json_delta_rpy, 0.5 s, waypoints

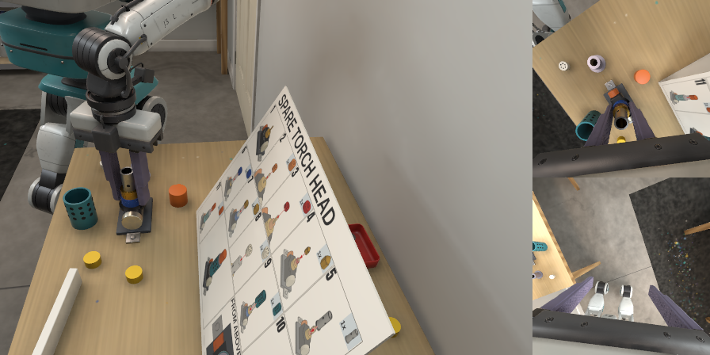R 439 -30 279, 0 0 -100, 0 -100 0, 128. L 438 458 58, 0 0 -100, -10 99 0, 37. Base. Camera 880 829 547, -75 -21 -63, -32 95 6

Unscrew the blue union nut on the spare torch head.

{"right": {"position": {"x": 0.1, "y": 0.0, "z": 0.0}}, "left": {"rotation": {"roll": 0.0, "pitch": 0.0, "yaw": 16.8}, "grip": 0.21}, "base": {"forward": 0.0, "left": -0.1, "turn_left": 0.0}}
